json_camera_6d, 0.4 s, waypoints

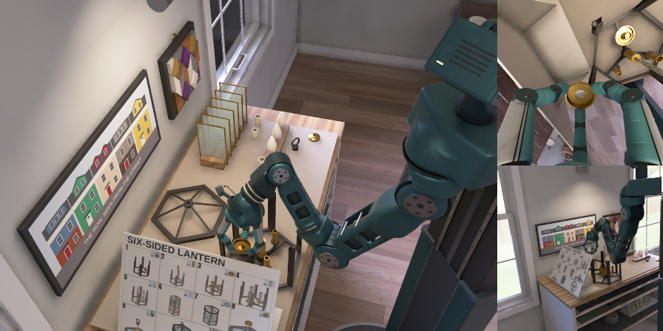R -18 201 1258, -9 80 59, 96 -9 27, 42, tips 0 -28 152, 25 15 152, -26 15 152. Base. Camera 2116, -3 -70 -71
{"arm": {"position": [-0.018, 0.201, 1.258], "rotation": [-0.275, -0.586, 0.762, 0.957, -0.093, 0.274], "gripper": 0.042, "thumb": [0.000, -0.028, 0.152], "index": [0.025, 0.015, 0.152], "middle": [-0.026, 0.015, 0.152]}, "base": [0.000, 0.000, 0.000]}

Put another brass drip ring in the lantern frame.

{"arm": {"position": [0.047, 0.194, 1.298], "rotation": [-0.128, -0.615, 0.778, 0.990, -0.032, 0.137], "gripper": 0.027, "thumb": [0.000, -0.018, 0.149], "index": [0.012, 0.007, 0.147], "middle": [-0.013, 0.008, 0.147]}, "base": [0.000, 0.000, 0.000]}
